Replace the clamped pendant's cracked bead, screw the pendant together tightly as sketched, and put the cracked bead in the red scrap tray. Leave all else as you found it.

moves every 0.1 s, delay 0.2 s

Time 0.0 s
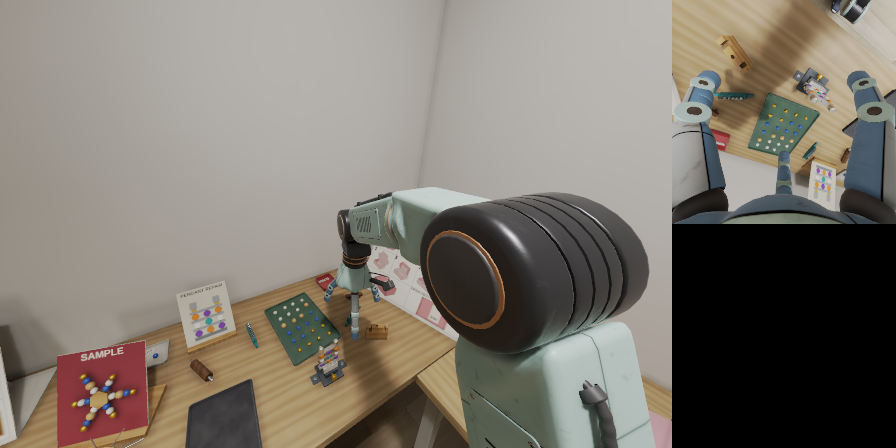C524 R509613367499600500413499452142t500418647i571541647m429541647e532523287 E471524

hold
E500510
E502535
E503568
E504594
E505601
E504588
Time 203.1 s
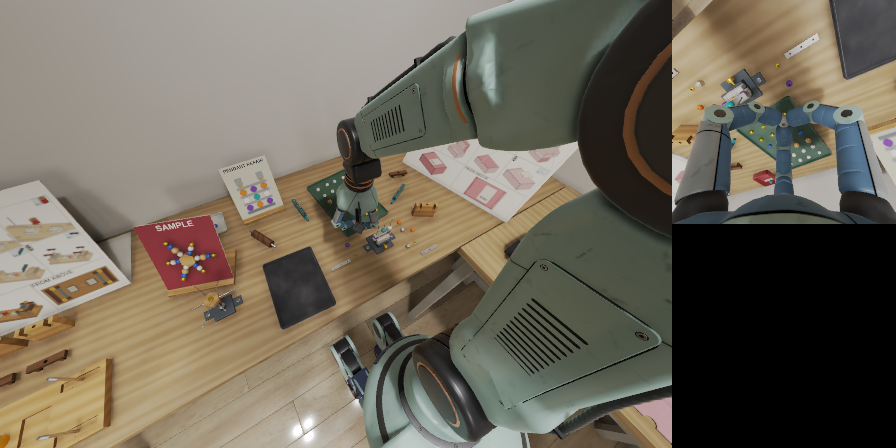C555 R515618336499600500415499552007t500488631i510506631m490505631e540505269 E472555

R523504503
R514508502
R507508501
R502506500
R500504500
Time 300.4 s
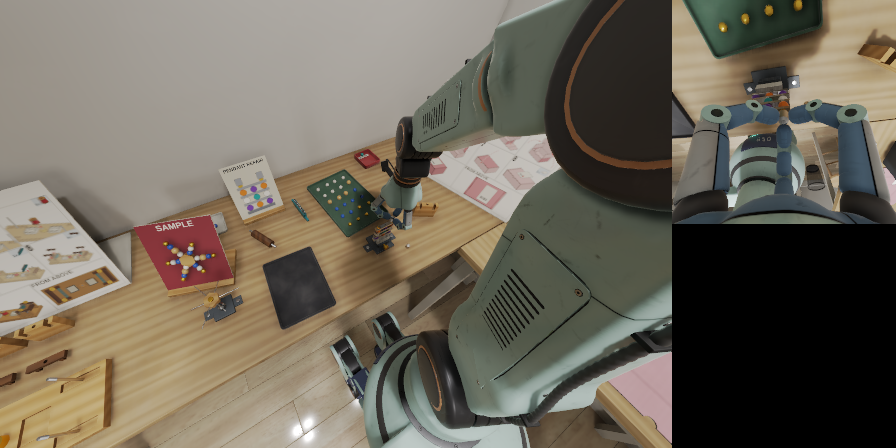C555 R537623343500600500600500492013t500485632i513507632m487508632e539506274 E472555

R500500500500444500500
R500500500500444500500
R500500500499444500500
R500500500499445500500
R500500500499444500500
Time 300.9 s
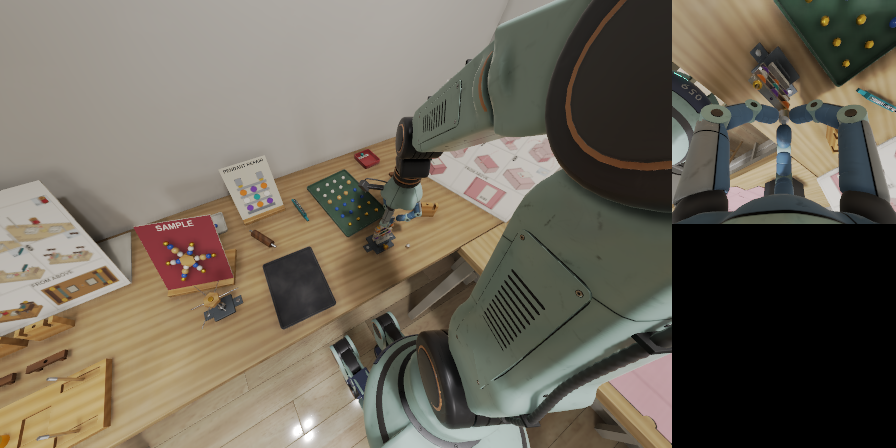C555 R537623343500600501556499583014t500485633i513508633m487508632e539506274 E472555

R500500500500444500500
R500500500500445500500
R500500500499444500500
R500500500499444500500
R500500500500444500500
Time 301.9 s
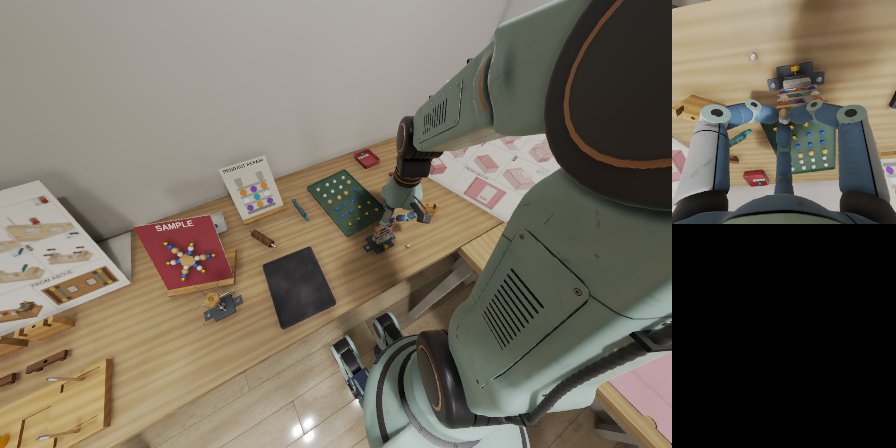C555 R537623343499600500400499498014t500485633i513508633m487508632e539506274 E472555

R500500500499444500500
R500500500500445500500
R500500500500445500500
R500500500500448500500t500505500i495497500m504498500
R500501500500467500500
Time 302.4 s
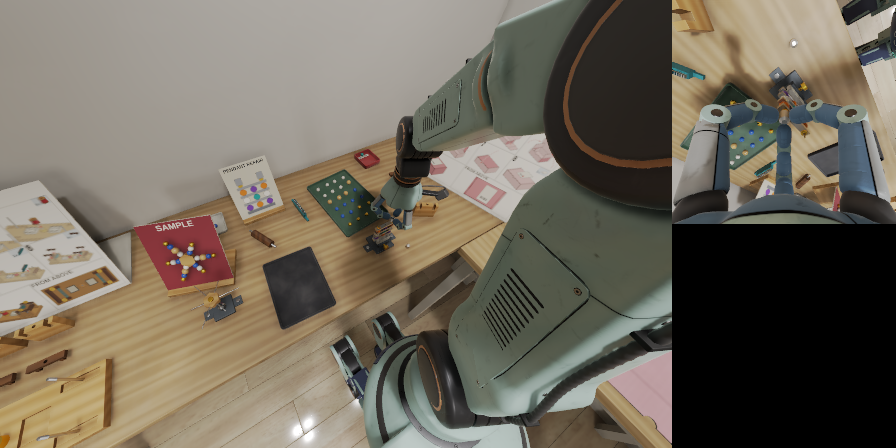C555 R537623343500600500452500412014t500485633i513508633m487508632e539506275 E472555

R500500500500488500500t500505500m504498500
Rt500500499i499499498m501500499
Rt500504497i494496495m506497496
Rt500507494i489494491m510494492
Rt500510493i487492489m513493489
R500500500500504500500m512493490
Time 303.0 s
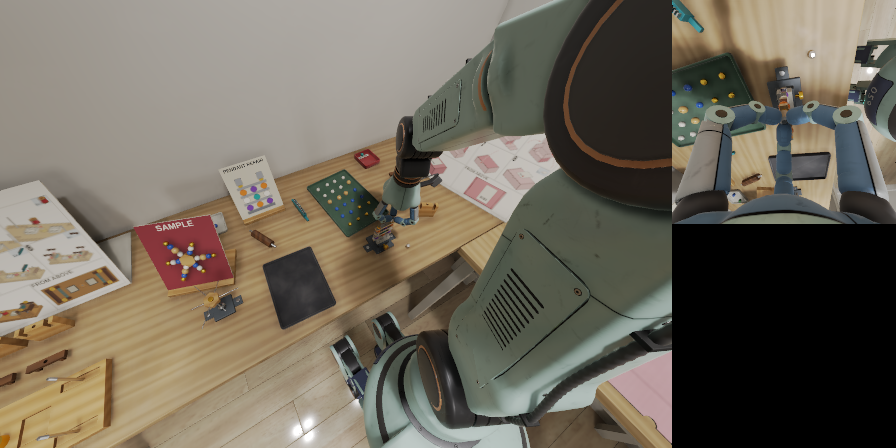C555 R537623343500600500480500402007t500489632i510506633m490506632e539506275 E472555

R500500500500523500500
R500500500500544500500
R500500500500554500500
R500500500500556500500
R500500500501556500500
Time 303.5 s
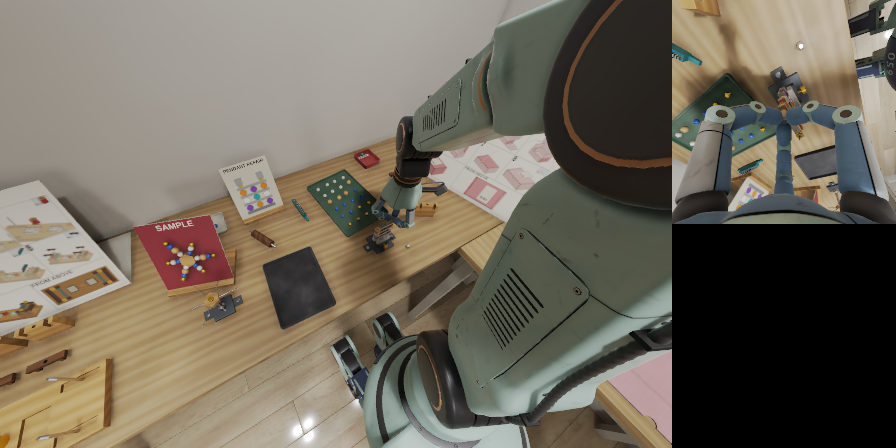C555 R537623343500600500432500427007t500489632i510506632m490506632e539506275 E472555

R500500500501557500500
R500500500500556500500
R500500500500556500500
R500500500500555500500
R500500500501556500500
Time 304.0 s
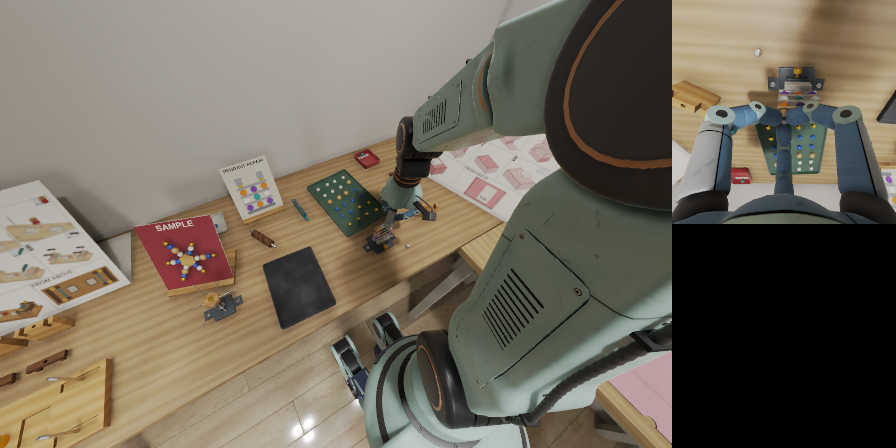C555 R537623343500600500402500522007t500489632i510506632m490506632e539506274 E472555

R500500501501556500500
R500500501500556500500
R501500501500556501500
R501500500501557500500
R501500500501556500500
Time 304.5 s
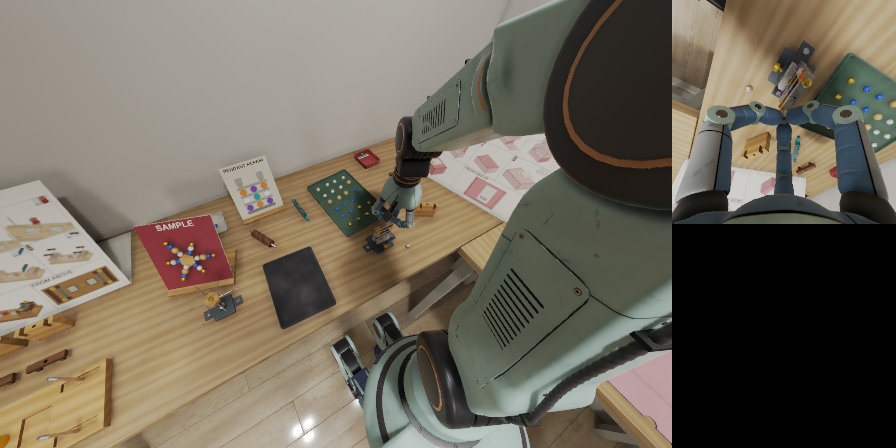C555 R537623343500600500460500592007t500489632i510506632m490506632e539506275 E472555

R501500500500556500500
R501500500500557500500
R501500500500556500500i486494490m512493490
R501500500501556500500
R501500500501555500500
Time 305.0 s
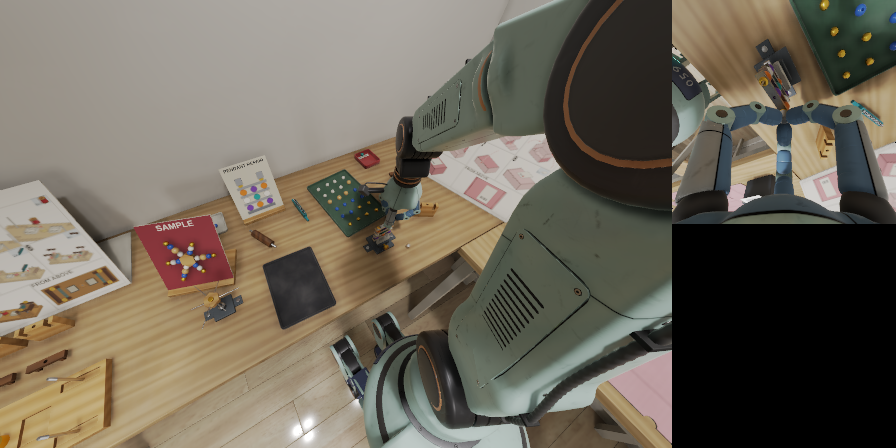C555 R537623343500600500568500573007t500489632i510505633m490506632e539506275 E472555

R501500500500556500500
R501500500500556500500
R501500500500557500500
R501500500501557500500
R501500500501556500500
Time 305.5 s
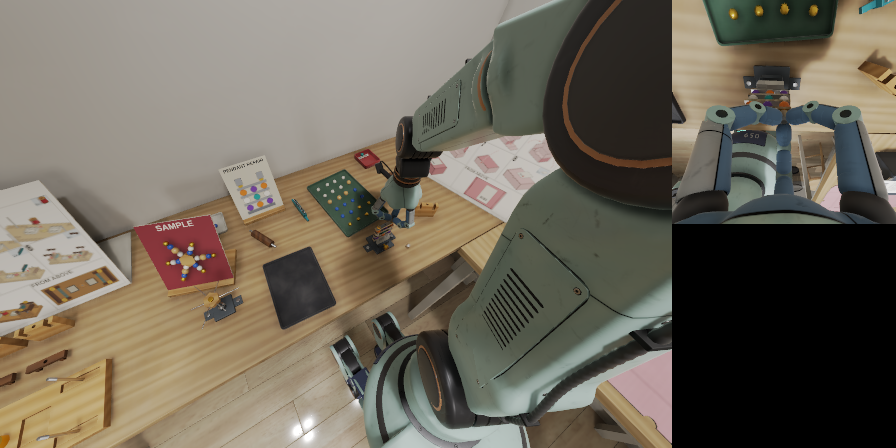C555 R537623343500600500597500478007t500489632i510506633m490506632e539506275 E472555

R501500499500556500500
R501500499500555500500
R500500500500552500500t500507495i490495492m510495492
R500500500500534500500t500502499i496498498m504498498
R500500500500509500500t500499500i501500500m499500500
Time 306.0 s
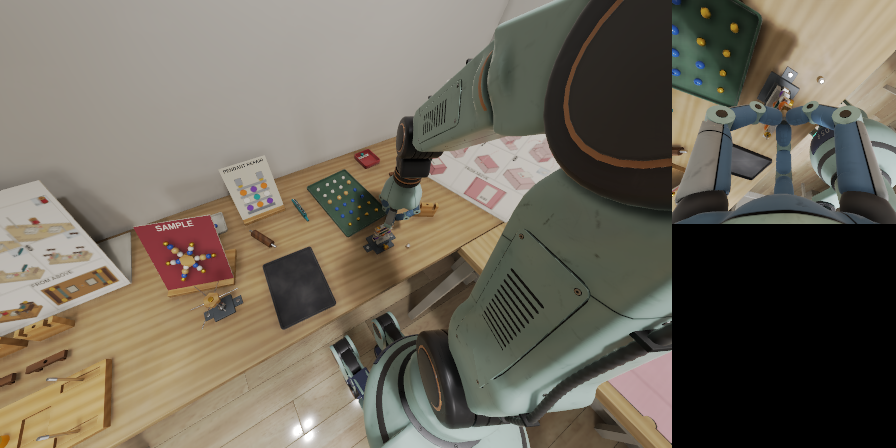C555 R537623343500600500532500405007t500489632i510506633m490506632e539506275 E472555

R500500500500479500500t500496500i503502500m497502500
R500500500500456500500
R500500500500445500500
R500500500499444500500i502501500
R500500499499444500500
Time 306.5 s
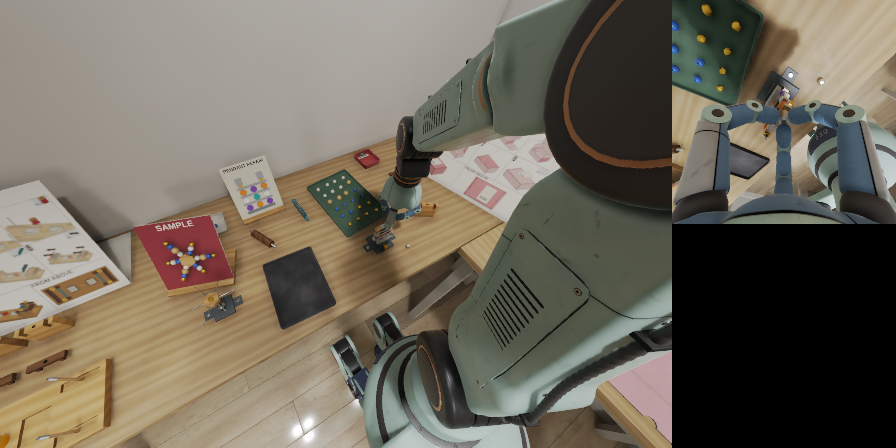C555 R537623343500600500569500428013t500485632i512507633m487507632e539506275 E472555

R500500500500443500500
R500500500500444500500
R500500500500445500500
R500500500500444500500
R500500500500444500500
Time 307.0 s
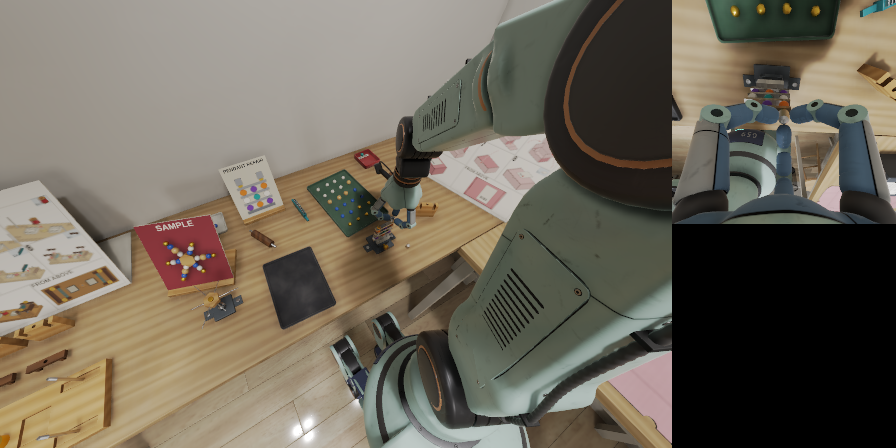C555 R537623343500600500597500523015t500485632i514508633m487508632e539506274 E472555

R500500500499445500500
R500500500499444500500
R500500500500444500500
R500500500500444500500
R500500500499444500500
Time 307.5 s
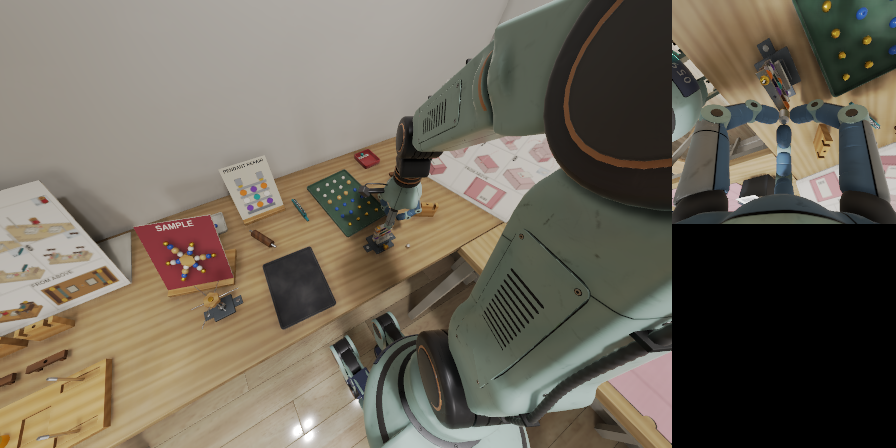C555 R537623343500600500529500596015t500485632i514508633m487508632e539506274 E472555

R500500500499444500500
R500500500500443500500
R500500500500444500500
R500500500500444500500
R500500500500444500500
